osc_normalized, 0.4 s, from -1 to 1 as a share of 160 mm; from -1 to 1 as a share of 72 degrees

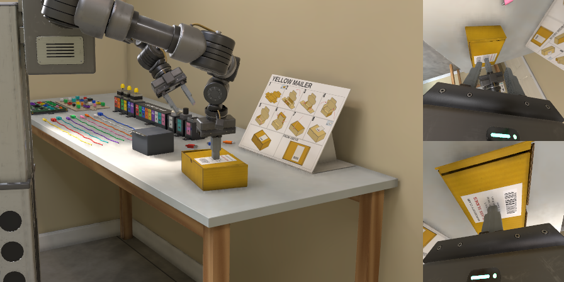R 487 14 82, 2 15 -99, -99 -16 -4, 0. L 415 187 207, 46 -51 -73, 88 15 45, 50. Base. Camera 116 -1924 595, 18 96 -23, 98 -18 1

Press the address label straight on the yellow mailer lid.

[-0.029, -0.007, 0.063, 0.000, 0.000, 0.000, 1.00, 0.000, 0.000, 0.000, 0.000, 0.000, 0.000, 0.09, 0.000, 0.000, 0.000]
